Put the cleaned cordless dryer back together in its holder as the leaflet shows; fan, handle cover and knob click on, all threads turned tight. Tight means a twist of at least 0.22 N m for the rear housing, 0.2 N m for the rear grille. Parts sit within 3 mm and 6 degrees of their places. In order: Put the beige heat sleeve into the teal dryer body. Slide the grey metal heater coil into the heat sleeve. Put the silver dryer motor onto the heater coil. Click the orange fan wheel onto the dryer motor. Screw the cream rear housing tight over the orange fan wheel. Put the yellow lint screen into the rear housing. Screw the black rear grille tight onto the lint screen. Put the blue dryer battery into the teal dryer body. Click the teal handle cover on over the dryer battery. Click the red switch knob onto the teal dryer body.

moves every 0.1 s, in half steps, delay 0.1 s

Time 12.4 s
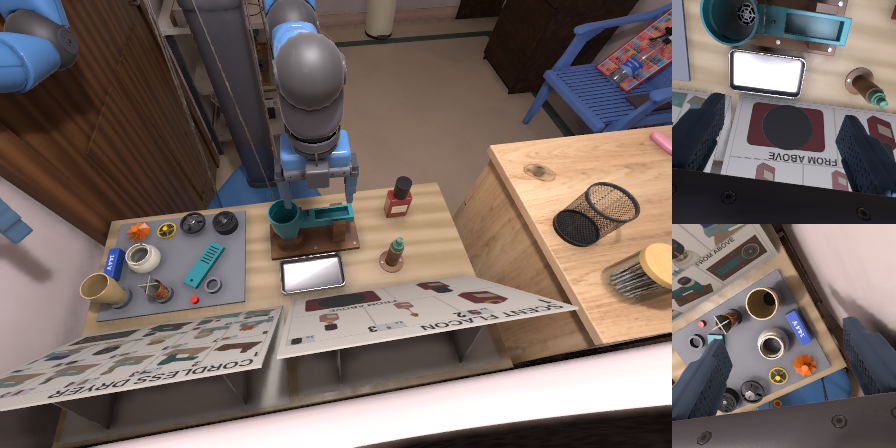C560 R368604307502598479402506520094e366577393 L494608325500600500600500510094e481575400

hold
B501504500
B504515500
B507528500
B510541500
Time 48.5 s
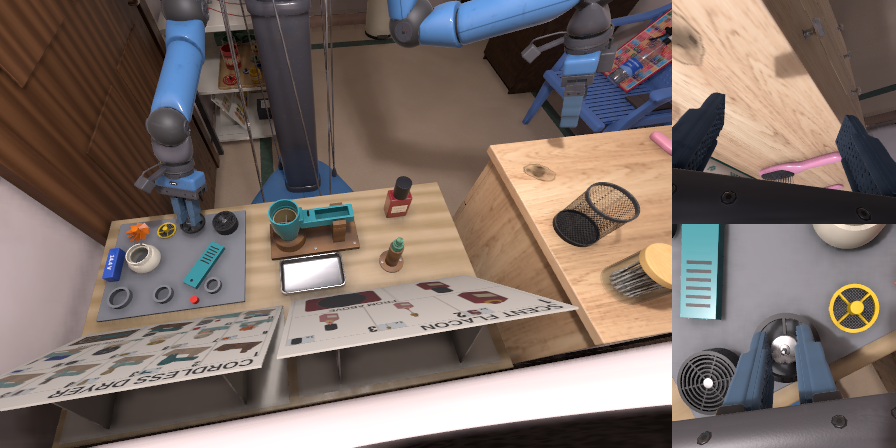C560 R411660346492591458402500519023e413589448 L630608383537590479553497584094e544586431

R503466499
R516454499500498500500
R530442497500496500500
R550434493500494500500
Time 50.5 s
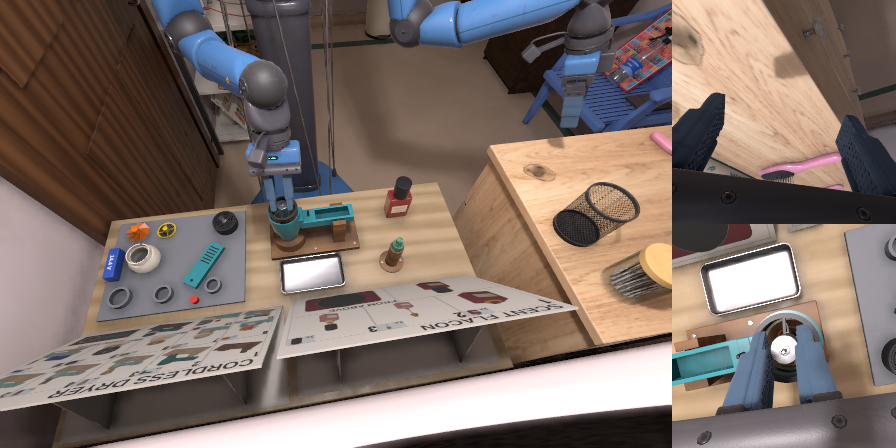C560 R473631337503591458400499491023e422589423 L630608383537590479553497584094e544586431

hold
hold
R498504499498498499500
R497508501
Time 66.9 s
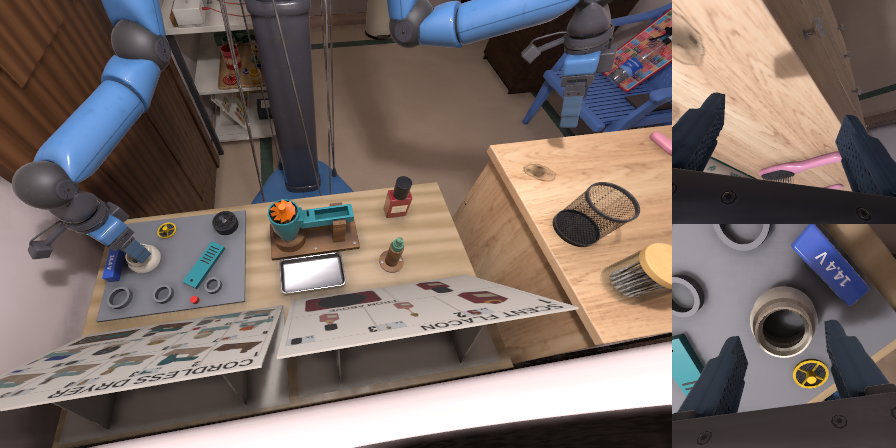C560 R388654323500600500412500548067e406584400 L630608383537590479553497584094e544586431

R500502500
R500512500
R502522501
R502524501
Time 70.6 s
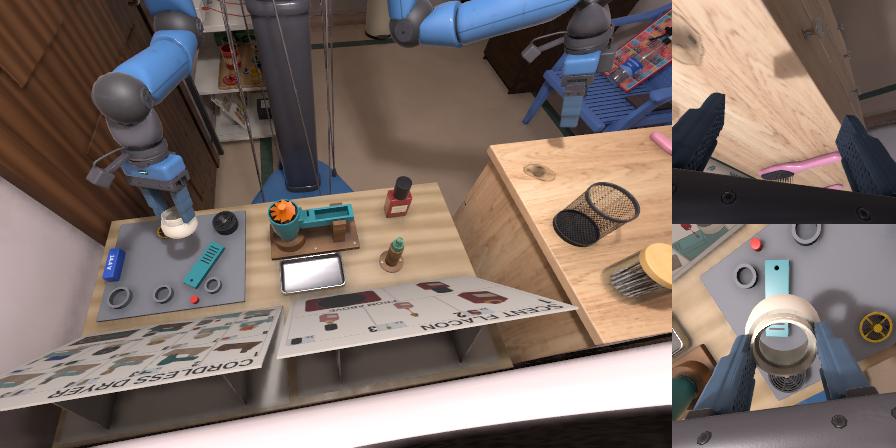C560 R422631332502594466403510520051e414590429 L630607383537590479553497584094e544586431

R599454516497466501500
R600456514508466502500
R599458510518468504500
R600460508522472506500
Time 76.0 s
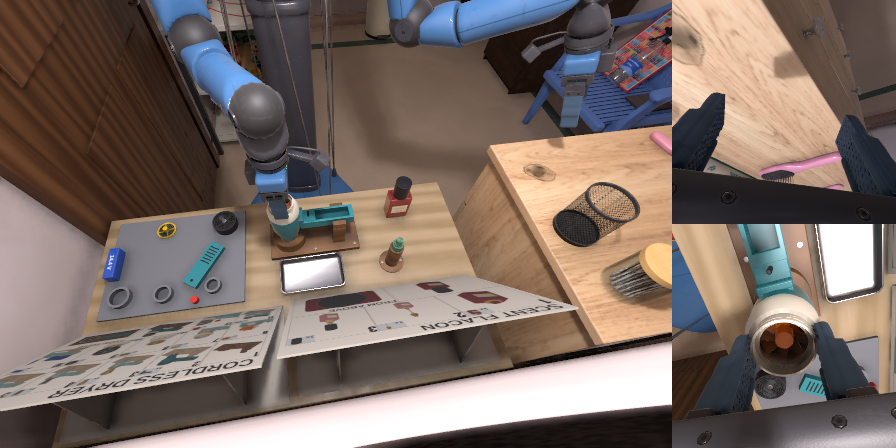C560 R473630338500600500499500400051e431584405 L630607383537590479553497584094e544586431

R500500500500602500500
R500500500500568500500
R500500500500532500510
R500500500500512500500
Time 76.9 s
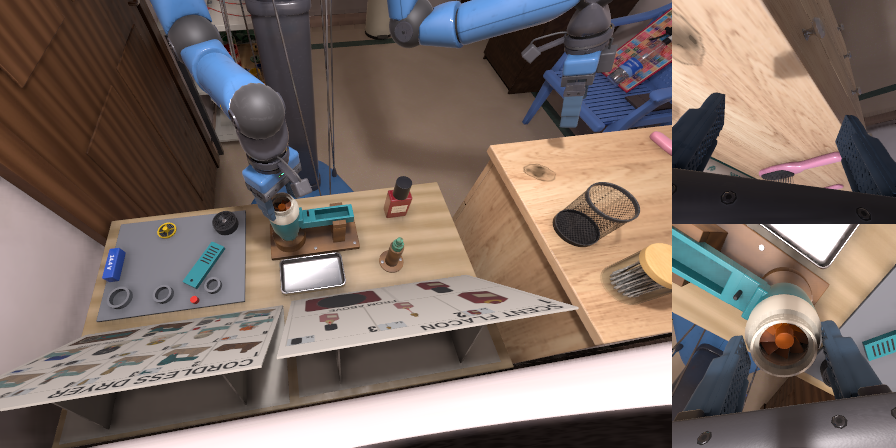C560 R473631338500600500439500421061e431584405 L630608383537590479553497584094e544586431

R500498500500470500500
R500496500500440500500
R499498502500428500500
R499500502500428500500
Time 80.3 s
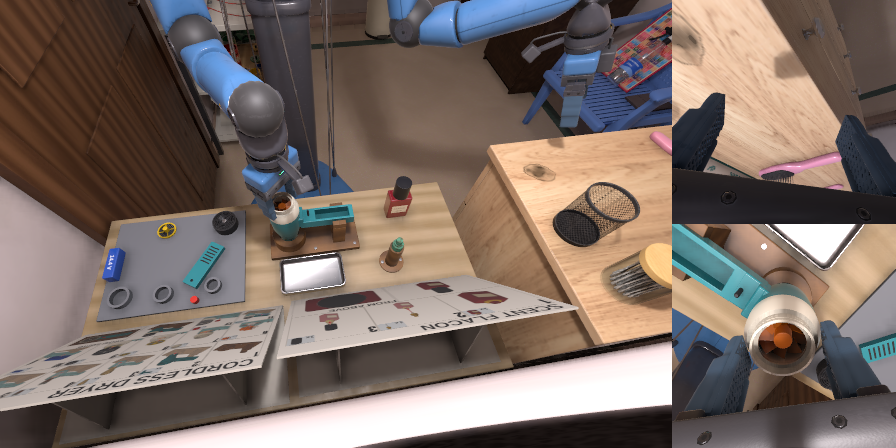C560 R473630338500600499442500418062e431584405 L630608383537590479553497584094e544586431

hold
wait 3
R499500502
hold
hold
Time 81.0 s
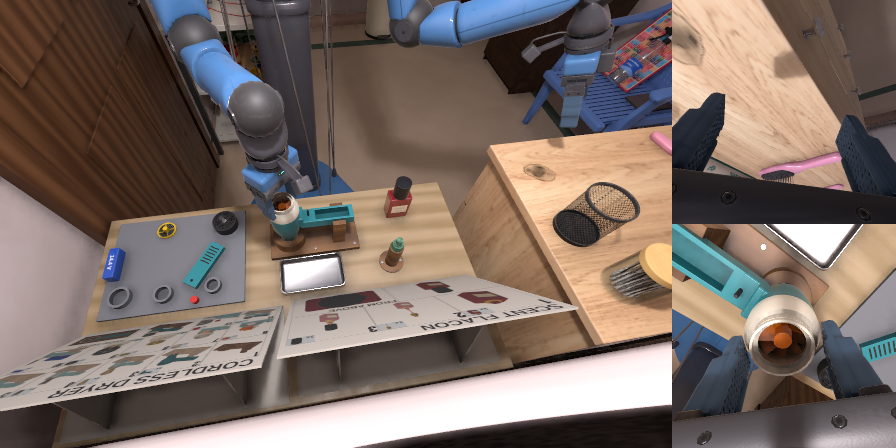C560 R473630338500600499442500419062e431584405 L630608383537590479553497584094e544586431

hold
R502484501
R497470501499500502461
R472468502497504501500
R445476503493510501500
R420494504484516497500
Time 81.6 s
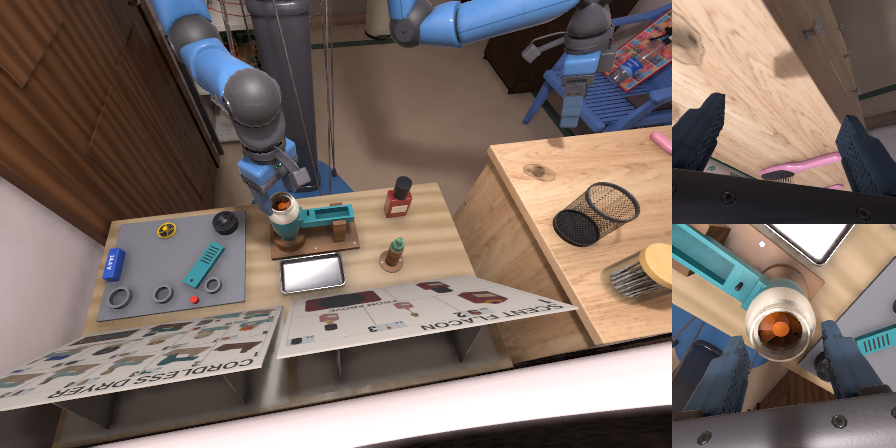C560 R471625338500600498441499419059e430584406 L630608383537591479553497584094e544586431

R409508505476520491500
R413518505475522488500
R422520505475522488500
R431520505476524486500
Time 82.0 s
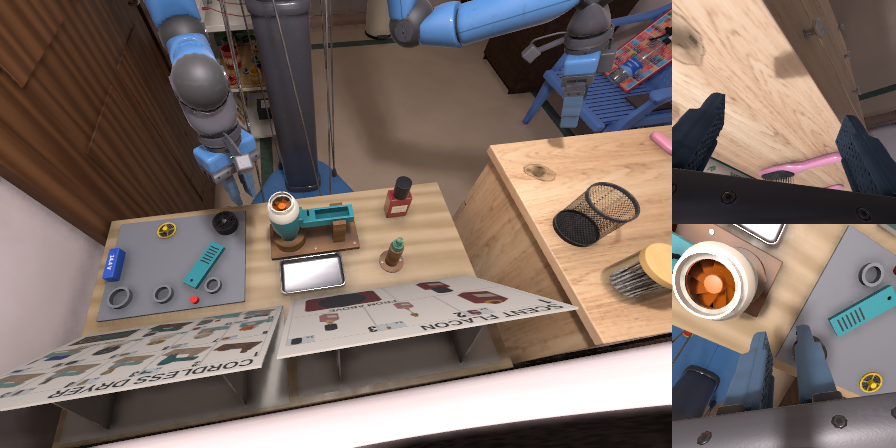C560 R452626339504598483429491430023e419589420 L630607383537590479553497584094e544586431

R434522504478526485500
R432526503481528484500
R429528504485530486500
R427530505491532487500
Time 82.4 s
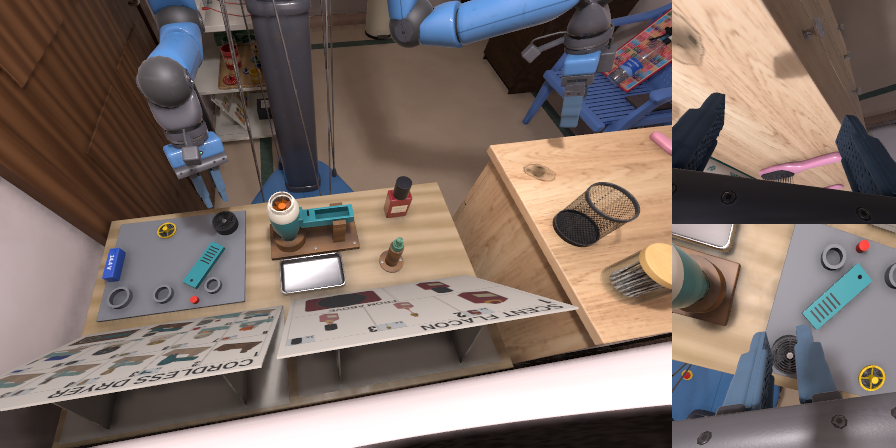C560 R437631340511593465416490447023e413590437 L630608383537591479553497584094e544586431

R425532504496534489500
R419536503500536491500
R414542503502536492500
R412548504503534495500
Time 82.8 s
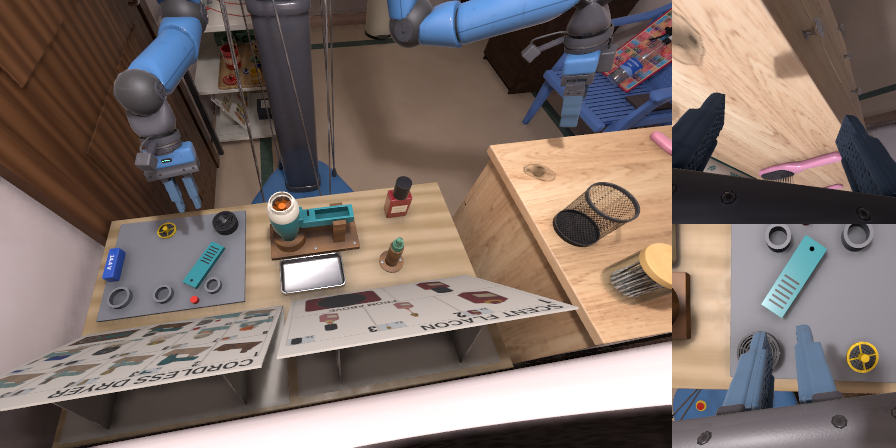C560 R420638341509591459404496471023e414589445 L630607383537590479553497584094e544586431

R409556505504530497500
R416560504503526499500
R428560503502520501500
R453552502501512503500
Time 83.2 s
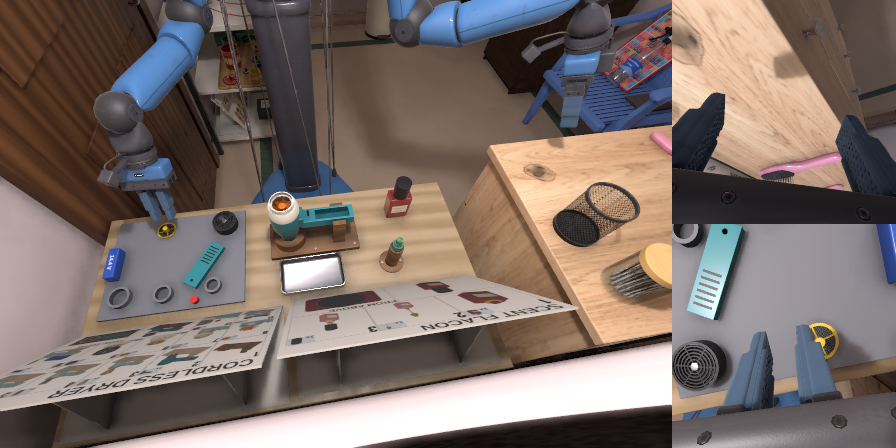C560 R403649342504591459400501491023e416589443 L630608383537591479553497584094e544586431

R477540502501508503500
R491520500
hold
R500500500500500500500
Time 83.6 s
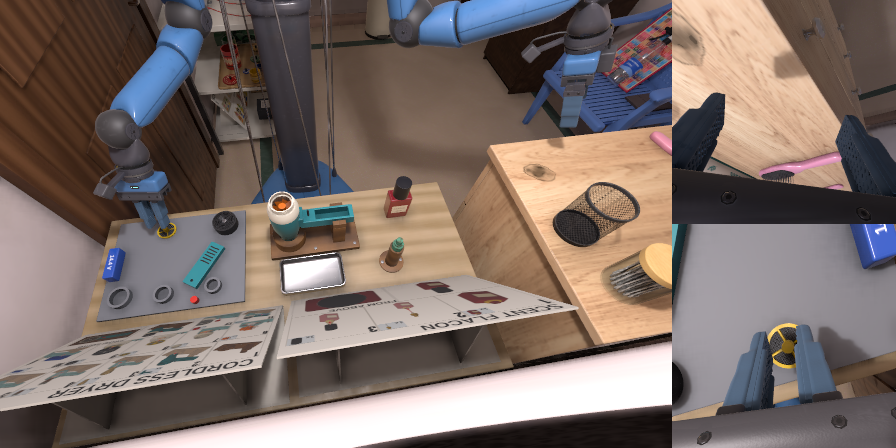C560 R394659342500591460400500500023e417589441 L630607383537590479553497584094e544586431

hold
R500502500
R500512500
R500522500
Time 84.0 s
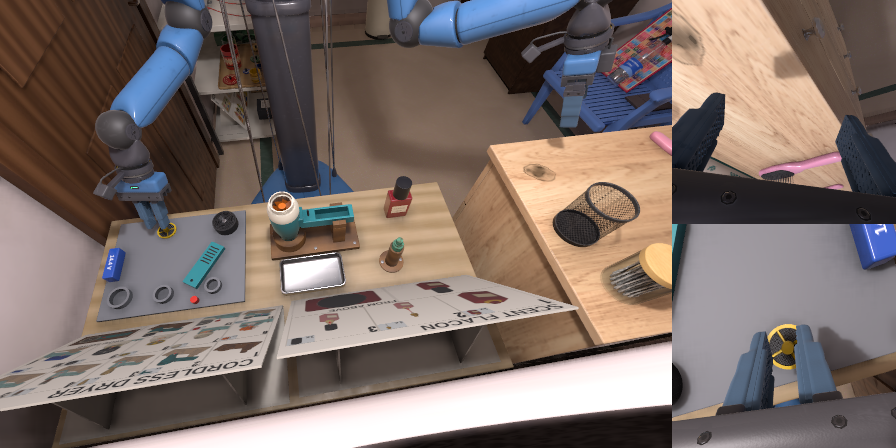C560 R394660342500591460400500501023e416589441 L630607383537590479553497584094e544586431

R500524500
R502524501
R500518500
R500512500
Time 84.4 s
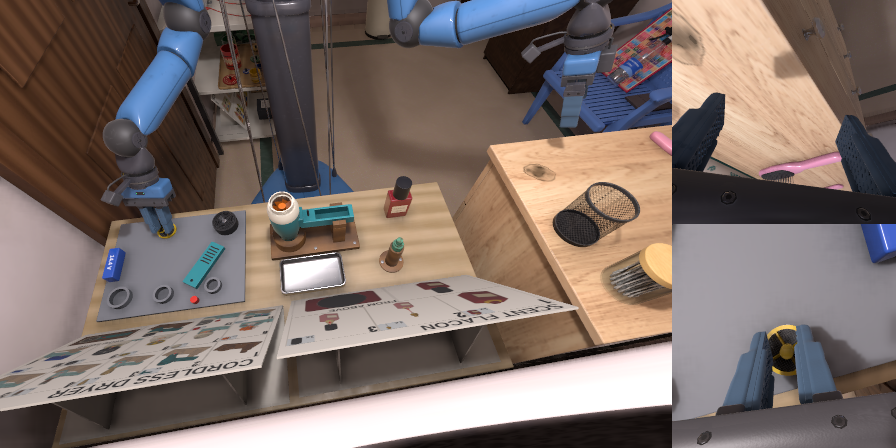C560 R394665342500592460400500500023e416590440 L630608383537590479553497584094e544586431

R500506500
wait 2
R499500502500500500478
hold
R500498500
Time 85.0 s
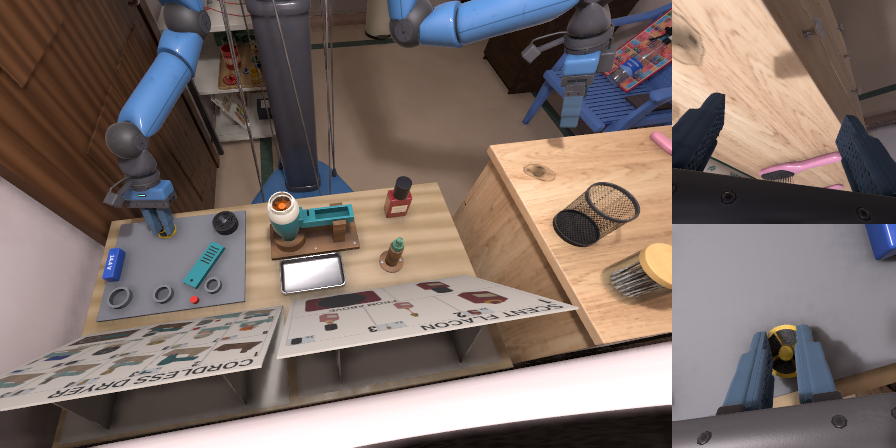C560 R394666342500591460400500500023e416590439 L630608383537590479553497584094e544586431

hold
R500500500
hold
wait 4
R500490500
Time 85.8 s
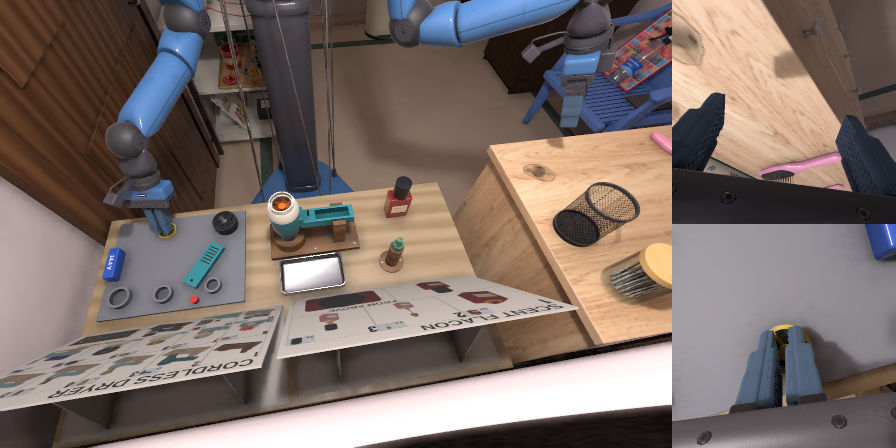C560 R394666342500592460400500500011e416590439 L630608383537590479553497584094e544586431

R502476501
R515460501500496500500
R532448498500492500500
R555438495500488500500
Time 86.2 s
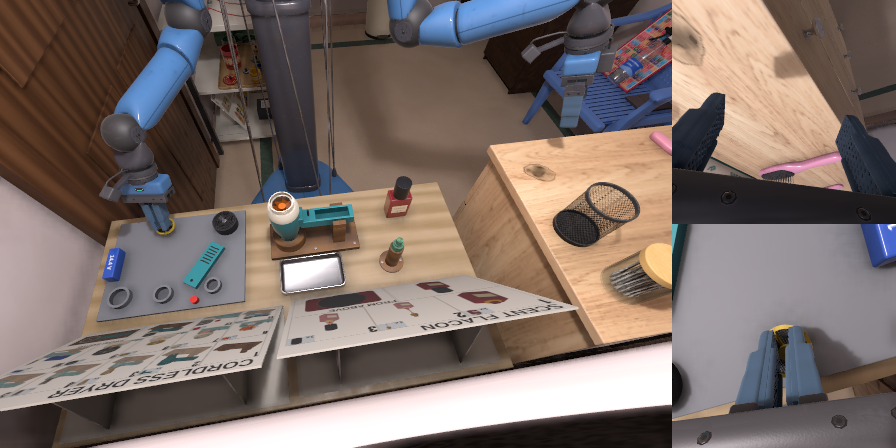C560 R396660342500591460400500498011e416589441 L630607383537590479553497584094e544586431

R576434494500484500500
R587436495501478498500
R592438493501472498500
R595442492501468498500
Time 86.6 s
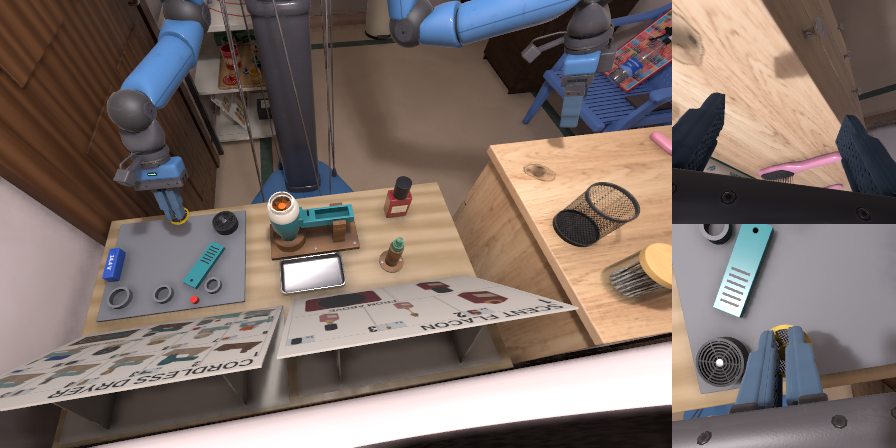C560 R413645341506592460401499484011e415589444 L630608383537590479553497584094e544586431

R596444493501466498500
R596448495501462498500
R596450493499462497500
R599452492499464497500
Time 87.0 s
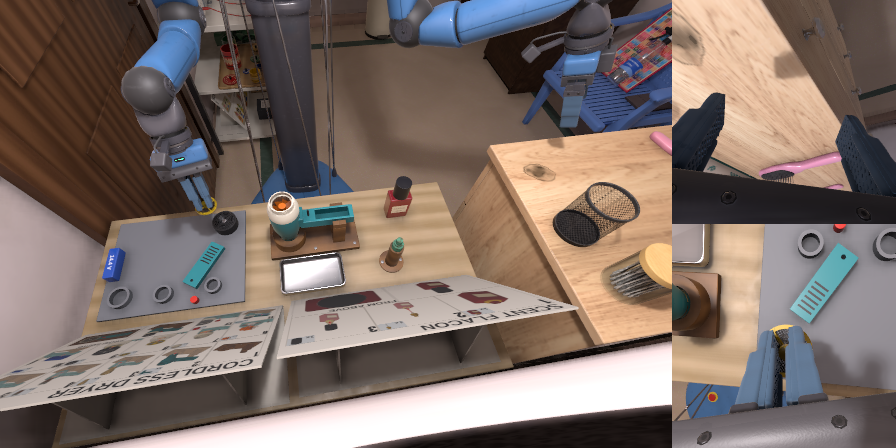C560 R434633340516592463409499459011e413589441 L630607383537590479553497584094e544586431

R601454493500466500500
R603456494500468500500
R603462494501474498500
R601474493501480498500
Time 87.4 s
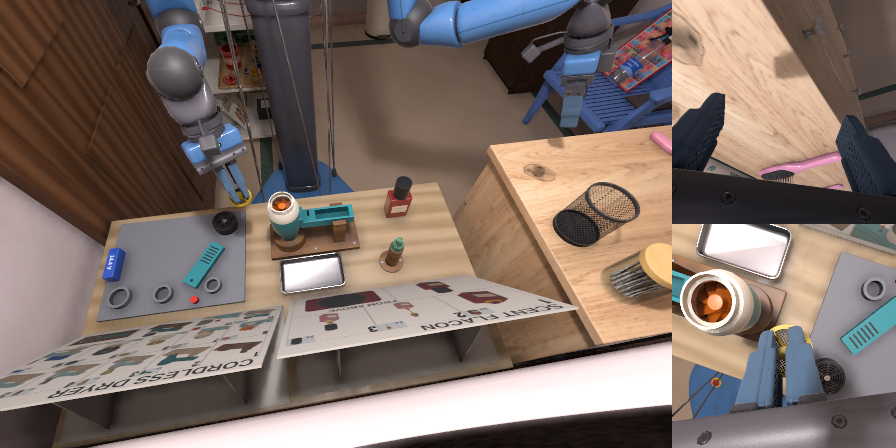C560 R456623338524591468422499438011e414590431 L630607383537590479553497584094e544586431

R594484494501484498500
R566502496501488498500
R537518497
R514514498500496500500
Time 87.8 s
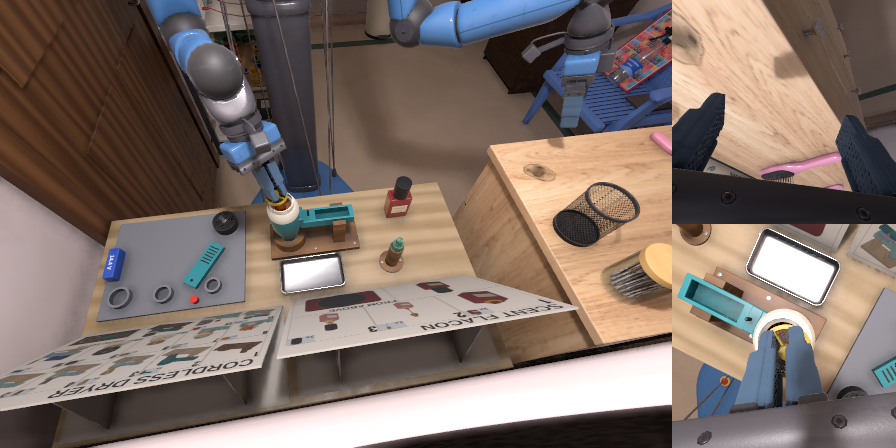C560 R474622337528592471428500430011e419589422 L630608383537591479553497584094e544586431

R503504499
hold
hold
hold
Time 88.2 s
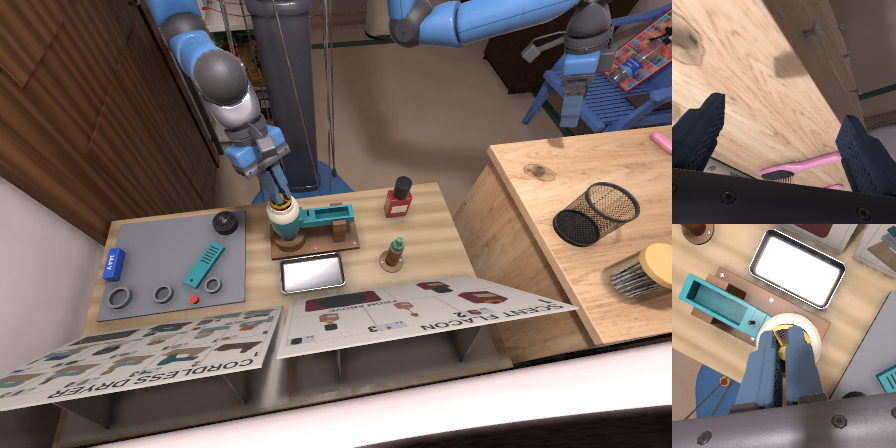C560 R474623337528592471429500429011e420589421 L630607383537590479553497584094e544586431

R499504502
R499508502500502500500
R499510502
R500510500
R500512500
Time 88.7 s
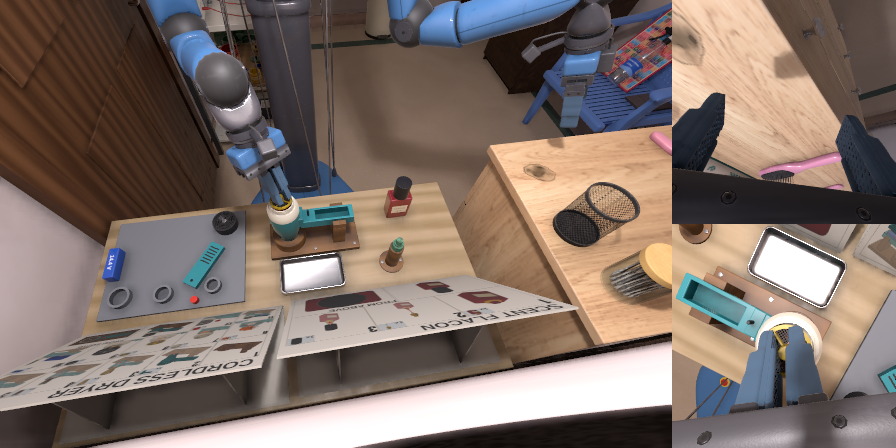C560 R474625337528592471429500430011e420589422 L630608383537590479553497584094e544586431

R500510500
R500508500
R500504500500500500510
R500500500500500500508
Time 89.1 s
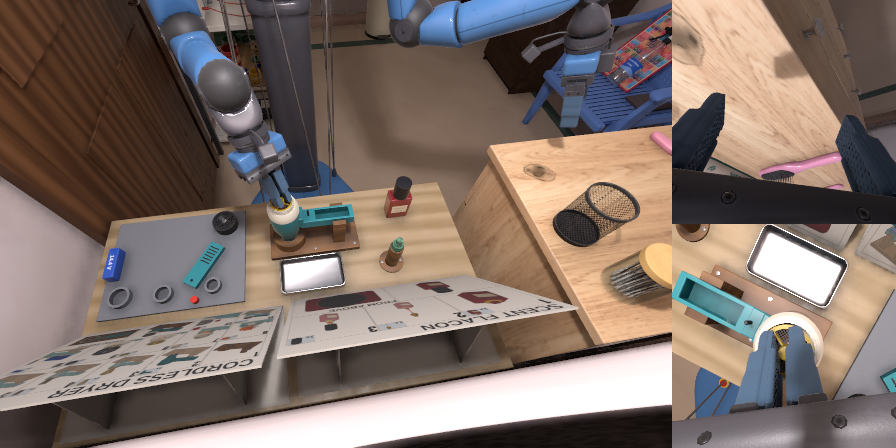C560 R475627337528592471429500430011e419589422 L630608383537590479553497584094e544586431

hold
hold
hold
hold
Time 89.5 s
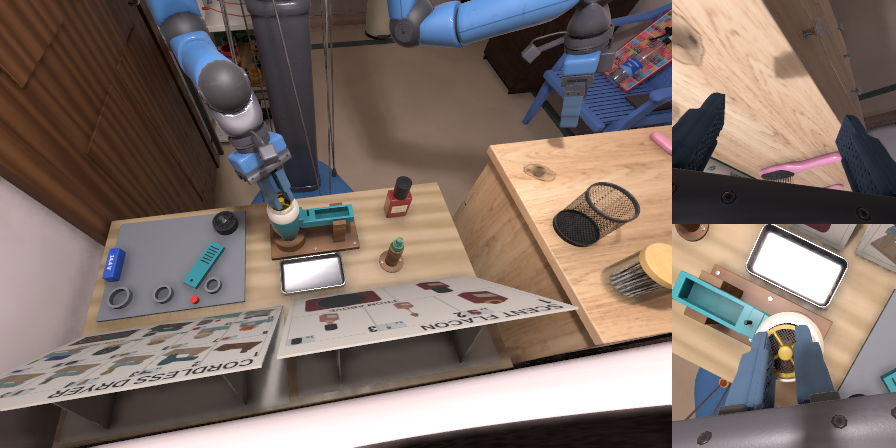C560 R475627337528592471429500430021e420589422 L630608383537590479553497584094e544586431

hold
hold
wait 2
R499488502
R495476502498498499540
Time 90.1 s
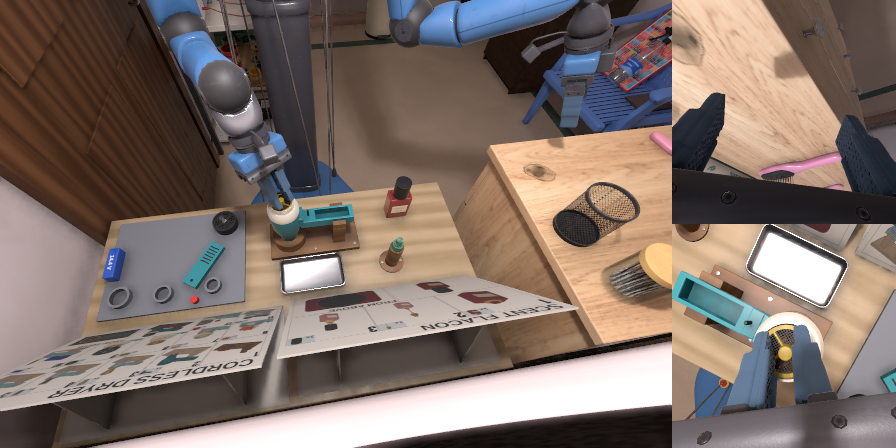C560 R475627337528592471429500430019e420589422 L630608383537590479553497584094e544586431

R475478506495486506540
R449488514490472515540
R429514519483452523540
R416540522476432531539
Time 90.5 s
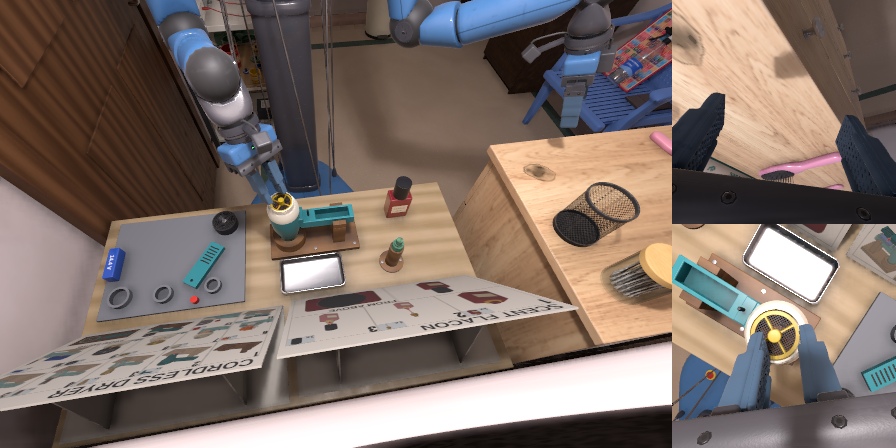C560 R469623338526592470437493423034e418589425 L630608383537591479553497584094e544586431

R421550522476422537500
R431548518477416540500
R440548514485414541500
R445548514494414541500
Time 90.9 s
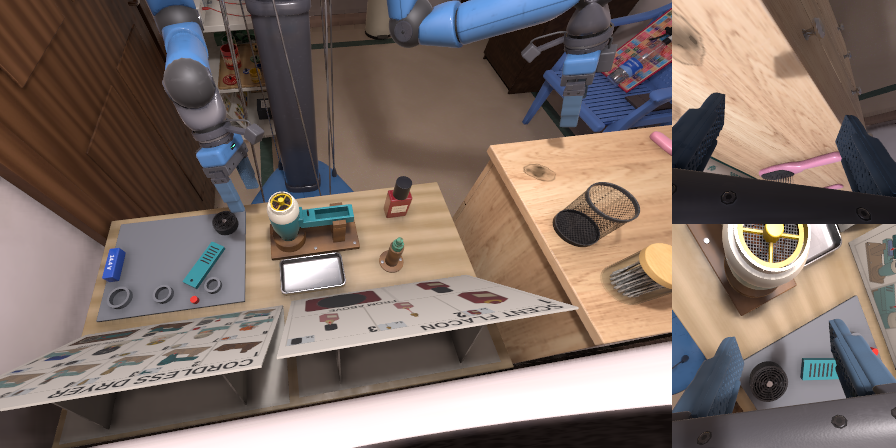C560 R452633343520592467494468406073e412590436 L630607383537590479553497584094e544586431

R446554516508414539500
R444560515522414537500
R443568513529424532500
R447572513531436524500
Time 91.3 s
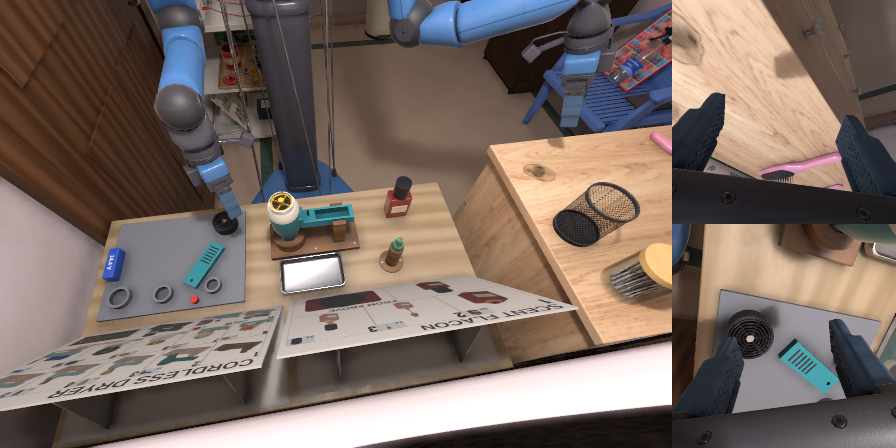C560 R439645346510598482562480424073e413590434 L630608383537590479553497584094e544586431

R464560510522456515500
R482540505508474506500
R492520503501488503500
hold
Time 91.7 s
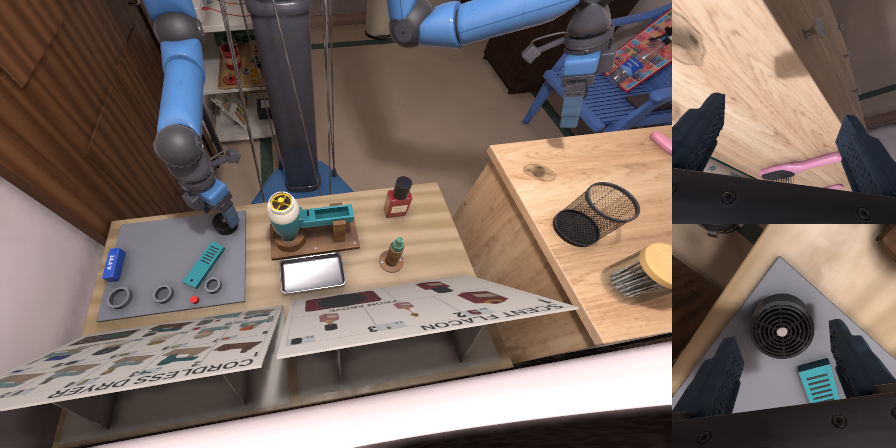C560 R431659348501600500586499449073e415590426 L630608383537591479553497584094e544586431

R502500501
hold
hold
R501510498
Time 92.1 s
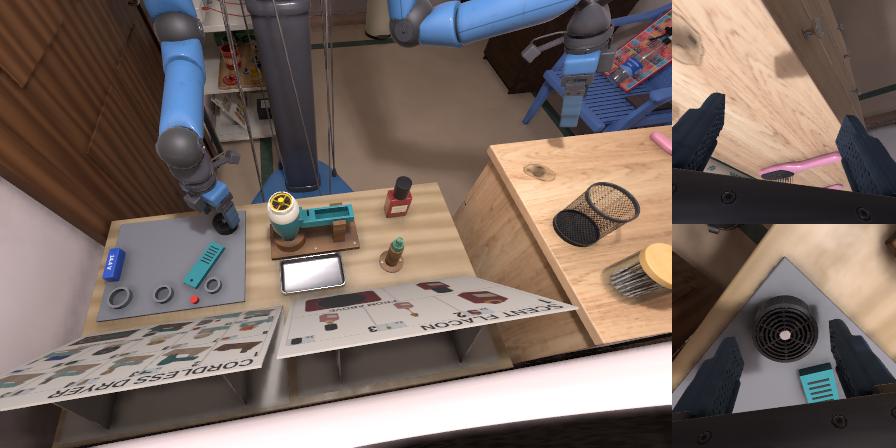C560 R431659348500600500587500450073e415590426 L630607383537590479553497584094e544586431

R500522500
R502526501
R502524501
R500518500
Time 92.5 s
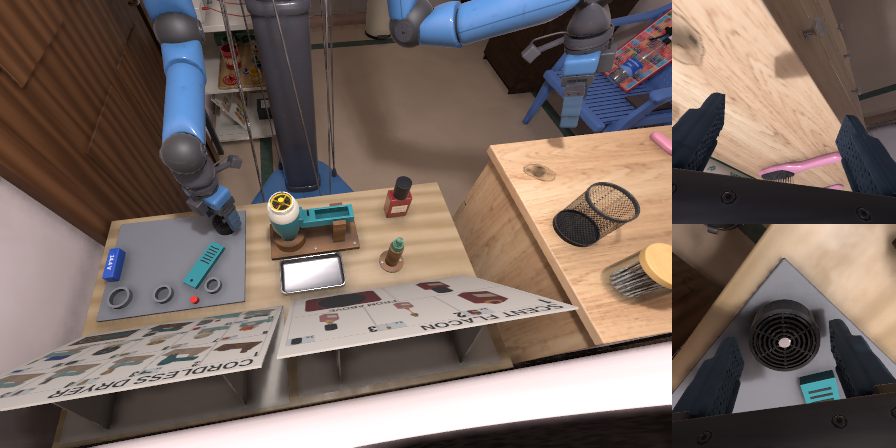C560 R431663348500600500587500450073e415590425 L630608383537590479553497584094e544586431

R498510499
R500504500
hold
R500500500
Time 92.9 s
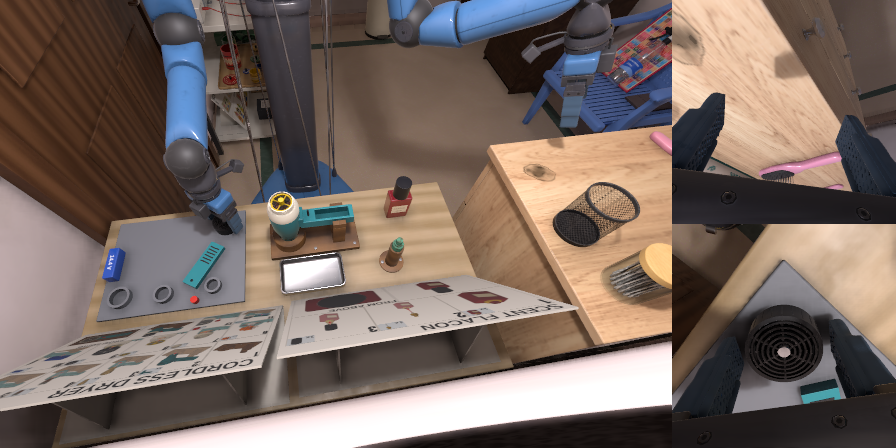C560 R431666348500600500587500450073e415590425 L630608383537590479553497584094e544586431

R500500500500500500460
R500500500500500500460
R500498500500500500460
hold
R500500500500500500460
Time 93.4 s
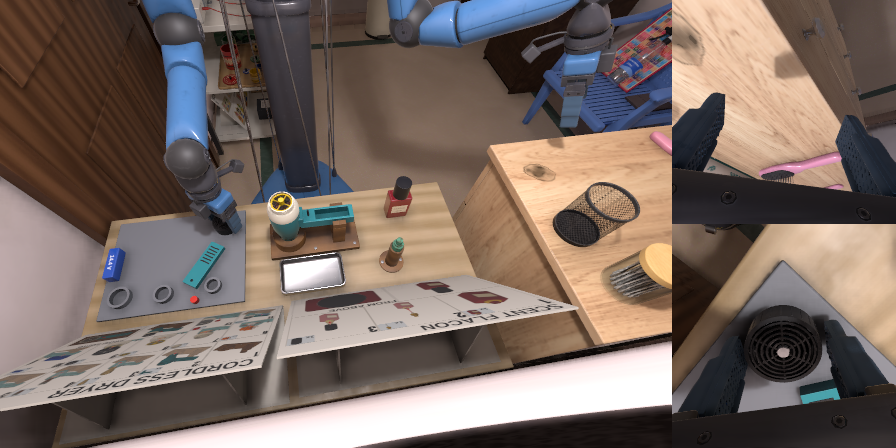C560 R431666348500600500587500450060e415590425 L630608383537590479553497584094e544586431

R500500500500500500490
R500500500500500500490
R500500500500500500490
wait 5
R500494500
R500486500
R500476500
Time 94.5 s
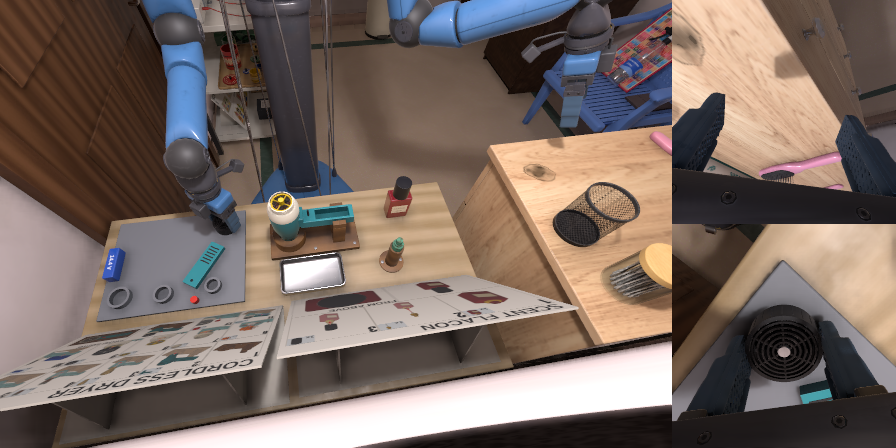C560 R431666348500600500587500450058e415590425 L630608383537590479553497584094e544586431

R500466500500498500500
R502452501500488500500
R507438499496474500500
R520424496491454500500
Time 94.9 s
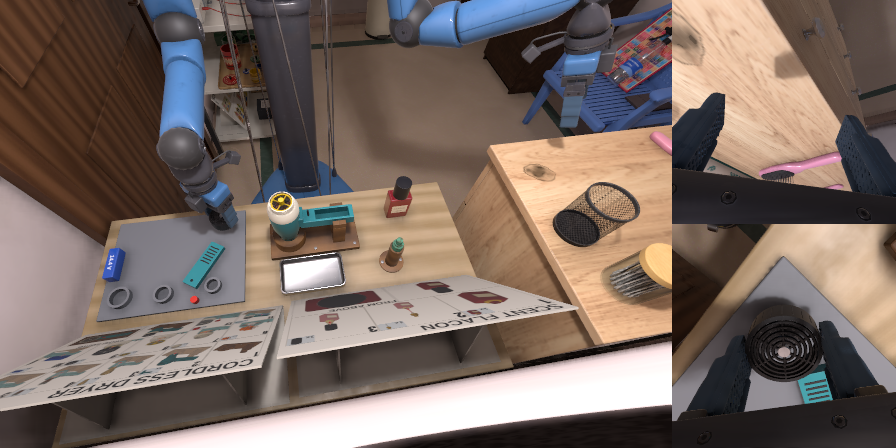C560 R431658348500600499589499454058e415590426 L630608383537590479553497584094e544586431

R531414495487436500500
R541418493485424499500
R546430491486416502500
R549440490490412506500
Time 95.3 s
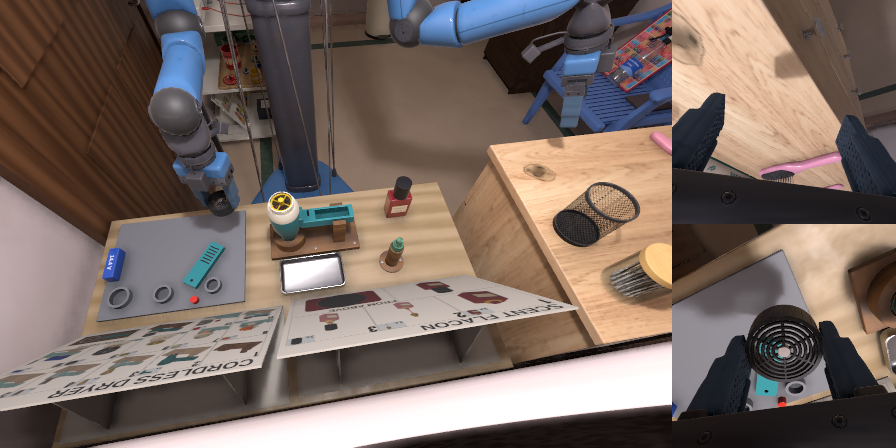C560 R438640347503599490600497498058e415590429 L630608383537590479553497584094e544586431

R551446486494412508500
R553452486498412508500
R561454485502412510500
R570456483504414511500
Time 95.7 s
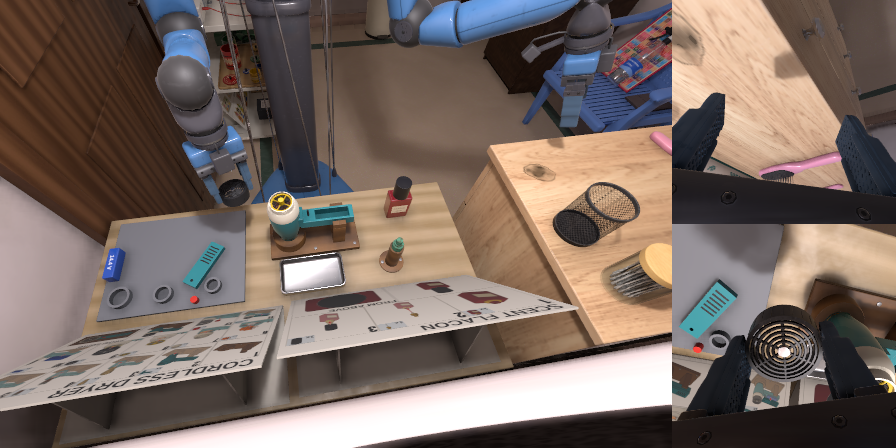C560 R449628344505599488579504561058e417589424 L630607383537590479553497584094e544586431

R577460481505420509500
R580476481507434508500
R575492482510450507500
R550510488508468506500
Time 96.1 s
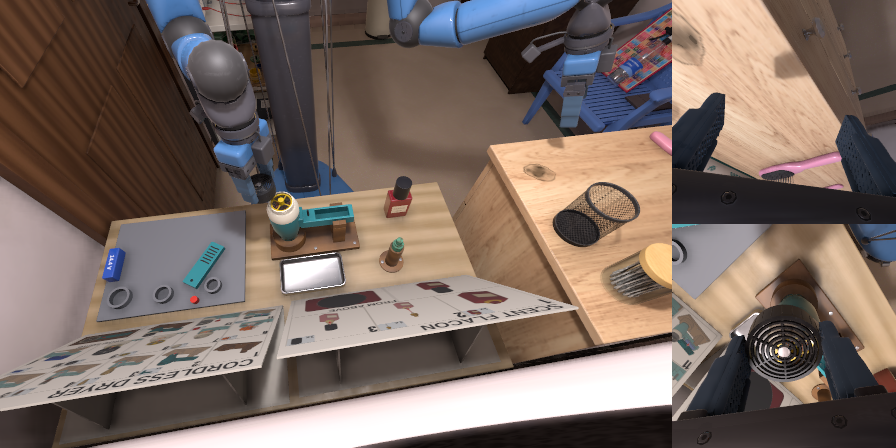C560 R466620340503600494530505595058e426586410 L630607383537590479553497584094e544586431

R523522493507482503500
R506516496504492502500
R500504500
R499500502500500500500
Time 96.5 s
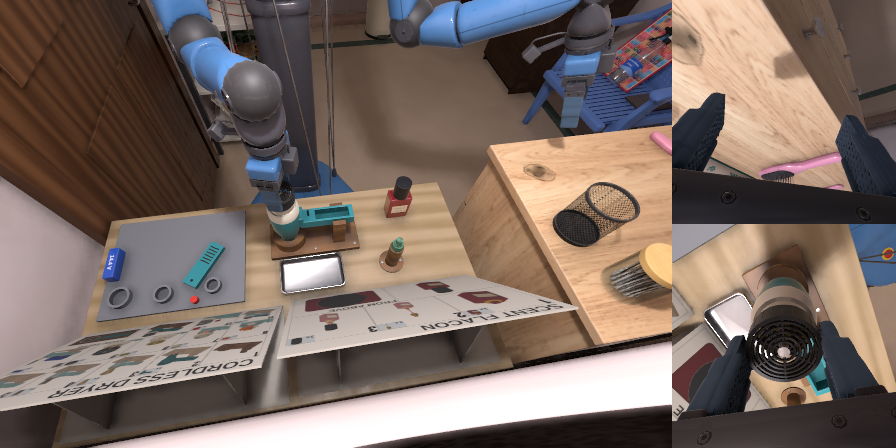C560 R473623338500600500513500599058e432584404 L630608383537591479553497584094e544586431

hold
hold
R500502500
R500506500
